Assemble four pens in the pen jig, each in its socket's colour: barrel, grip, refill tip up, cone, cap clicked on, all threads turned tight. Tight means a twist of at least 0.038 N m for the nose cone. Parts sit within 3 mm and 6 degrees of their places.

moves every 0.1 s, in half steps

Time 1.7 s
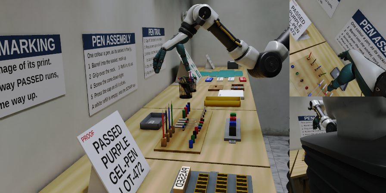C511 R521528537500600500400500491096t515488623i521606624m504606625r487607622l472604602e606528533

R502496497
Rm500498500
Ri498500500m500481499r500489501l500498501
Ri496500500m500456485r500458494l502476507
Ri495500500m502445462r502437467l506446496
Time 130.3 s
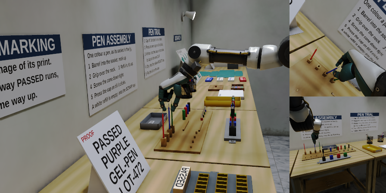C511 R516563528491600501401491511006t515532624i516562625m506544574r490540566l478539559e610513483

Rt500505500i500495500
hold
Rt500505500i500495500
Rt500505500i501495500
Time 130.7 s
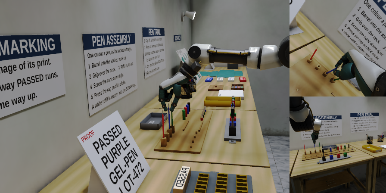C511 R516563528491600501401491511000t515537624i516557626m506544574r490540566l478539559e610513483

Rt500504500i501495500
Rt500505500i501494500
Rt500502499i500497499r500500499
Rm500500498r500501498l501500499
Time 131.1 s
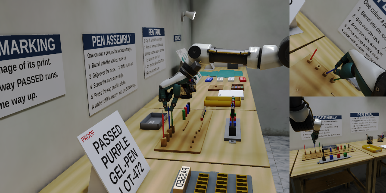C511 R516563528491600501401491511000t515538625i516555626m506544574r490540566l478539559e610513483

R502486497l501500498
R502466497t501503499m500500498r500501498
R501450498
R502442497
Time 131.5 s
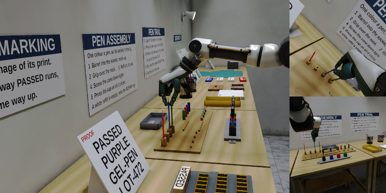C511 R516558528491600501401491511000t515538624i516555626m506544572r490541563l479539558e611513483

R502452497
R502472497
hold
hold
hold
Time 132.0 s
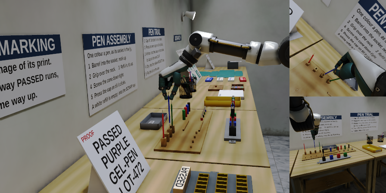C511 R516552528491600501401491511000t515538624i516555626m506544572r490541563l479539557e610513483

R514486500500506500500
R531476501500510500500
R553462504500516500500
R570450506500522500500
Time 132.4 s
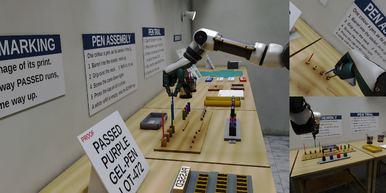C511 R521548529491600501402491518000t515538624i516555626m506544572r490541563l479539557e615517483

R583442509500526500500
R587440510500528500500
R589438511500528500500
R590442509500528500500
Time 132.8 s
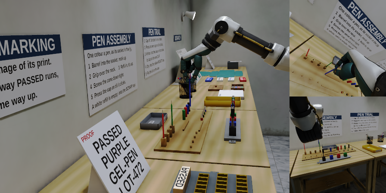C511 R539537532491600503407490537000t515538624i516555626m506544572r490541563l479539557e628524486

R594452510501530498500
R600462512499532497500
R603476511498532499500
R605490512500532500500
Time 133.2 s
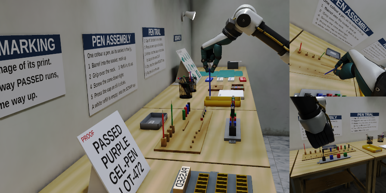C511 R556530535492600505416490553000t515538624i516555626m506544572r490541563l479539557e643528492

R600498512500532500500
R592500510500530500500
R566506505499520497500
R539510502499512497500
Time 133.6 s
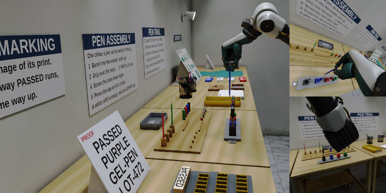C511 R577530538493600507430490571000t515538624i516555626m506544572r490541563l479539557e663526499

R516508498
hold
R498498499
hold
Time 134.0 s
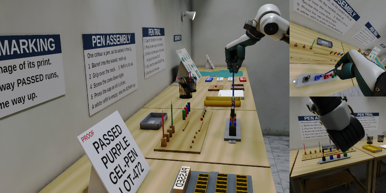C511 R579531538494600507432491573000t515538624i516555626m506544572r490541563l479539557e667526500

hold
hold
hold
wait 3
R498508496
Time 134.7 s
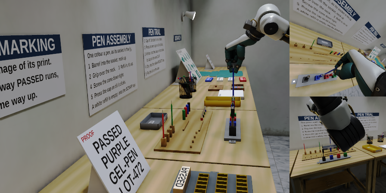C511 R579531539494600507432491573000t515538624i516555626m506544572r490541563l479539557e667525500

R498518496
R498520496
R498512499
R499508502
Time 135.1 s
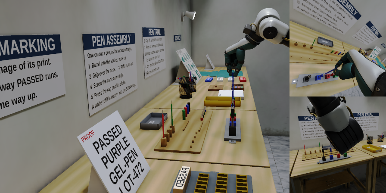C511 R579535539494600507432491573000t515538624i516555626m506544572r490541563l479539557e667527498

R499506502
hold
hold
hold
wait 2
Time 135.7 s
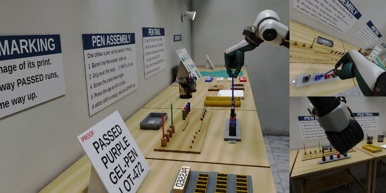C511 R579536539494600507432491573000t515538624i516555626m506544572r490541563l479539557e667527498

R499498497
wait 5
R498498496
hold
hold
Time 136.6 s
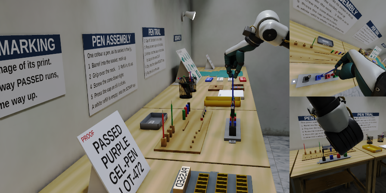C511 R579536539494600507432491573000t515538624i516555626m506544572r490541563l479539557e667527497

hold
R499514497
R499532497
R501560496502500501500
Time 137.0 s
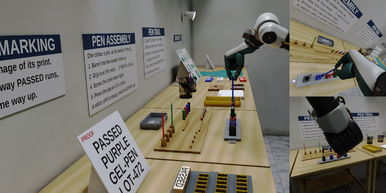C511 R579540539494600507432491573000t515538624i516555626m506544572r490541563l479539557e668528496

R501576496
R501582496
R501574496502500501500
R499556497
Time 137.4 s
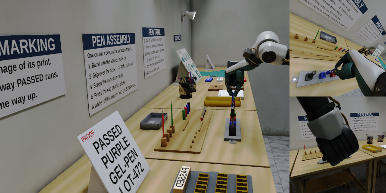C511 R579556538493599507432490572000t515538624i516555626m506544572r490541563l479539557e670532488

R499538497
R498516499
R499504497
hold
hold
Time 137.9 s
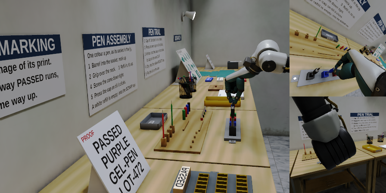C511 R579561538493599508432489572000t515538624i516555626m506544572r490541563l479539557e671533485

Rt500501500i500499500
Rt499500500i500499500
Rt500498500i500502500
Rt500496500i499504500
Rt500493500i499508500m500500501r500500501l500500501
Rt500495500m500500502r500500502
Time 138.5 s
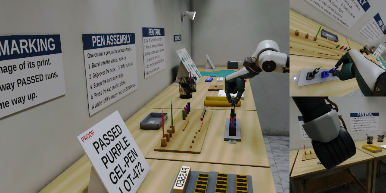C511 R579561538493599508432489572001t515535625i516558626m506544572r490541563l479539557e671533485

Ri500504500l500500502
hold
Rr500499501
Ri500500499m500500501
R499486497
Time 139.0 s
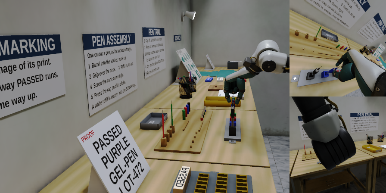C511 R579561538493599508432489572007t515531625i516563626m506544574r490540566l479539559e671533485

R499464497
R486446493
R462440482500498500500
R433454467500496500500
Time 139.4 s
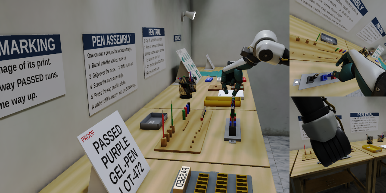C511 R574551536492599508431489572007t515531625i516562625m506544575r490540566l479539559e666533486

R408478458501494498500
R395496452499492497500
R392500450498492499500
R395500449500492500500
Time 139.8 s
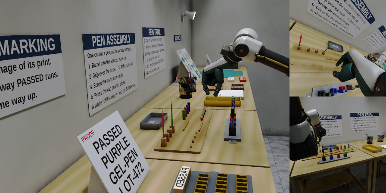C511 R556550527493600507428490569007t515531625i516562625m506544575r490540566l479539559e642535472

R396500450500492500500
R396500450500494500500
R396500450499494502500
R397500449499492502500
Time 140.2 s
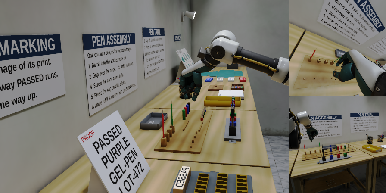C511 R532551516493600506424491565007t515531625i516562625m506544575r490540566l479539559e623528462

R395498449500492500500
R401498451502494501500
R407500455502494501500
R431508463499494502500
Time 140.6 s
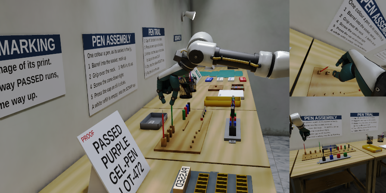C511 R511552506493600506421491561007t515531625i516562625m506544575r490540566l479539559e608518458

R463514480
R488516492
R499506497
hold
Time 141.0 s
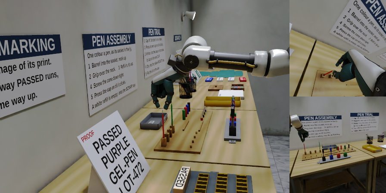C511 R508555504493600505420491560007t515531625i516562625m506544575r490540566l479539559e605515458

hold
hold
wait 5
R503496499
hold
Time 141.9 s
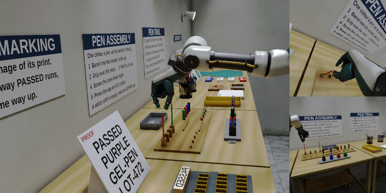C511 R508555505493600505421491560007t515531625i516562625m506544575r490540566l479539559e605515458

hold
R502496497
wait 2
R502512497
R502530497
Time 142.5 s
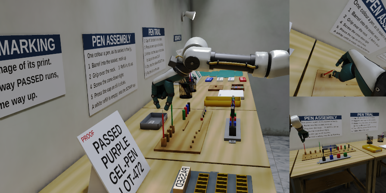C511 R508556504493600505421491560007t515531625i516562625m506544575r490540566l479539559e605515458

R504540498501498498500
R503536499
R501520498
hold
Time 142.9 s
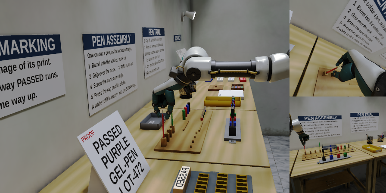C511 R509563505493600505420492559007t515531625i516562625m506544575r490540566l479539559e606516458

hold
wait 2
Rt500506500i500497501
hold
Ri500495500
